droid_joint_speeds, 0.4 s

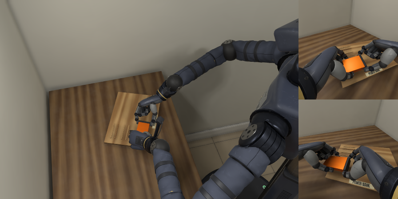R joints 60 15 -83 83 50 -32 69, 538 155 65, -22 63 -75, 94 33 0, 28, tips 12 17 124, 14 75 125, 6 45 63, -10 43 56, -22 42 51. L joints 30 64 -59 117 19 -37 106, 521 207 59, 23 -60 -76, -94 -35 -1, 29, tips 11 -16 124, 14 -74 125, 6 -45 63, -10 -42 56, -22 -42 51. Torso joints 749. Base. Camera 99 791 1192, 34 -53 -78, -85 -53 -1

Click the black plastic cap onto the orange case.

[0.03, 0.09, 0.00, 0.04, 0.11, 0.02, -0.09, 0.87, 0.005, 0.002, 0.000, 0.000, 0.000, 0.000, 0.000, 0.000, 0.000, 0.000, 0.000, 0.000, 0.000, 0.000, 0.000, 0.00, 0.00, 0.00, 0.00, 0.00, 0.00, 0.00, 0.86, 0.000, 0.000, 0.000, 0.000, 0.000, 0.000, 0.000, 0.000, 0.000, 0.000, 0.000, 0.000, 0.000, 0.000, 0.000, 0.000, 0.000, 0.000, 0.000]
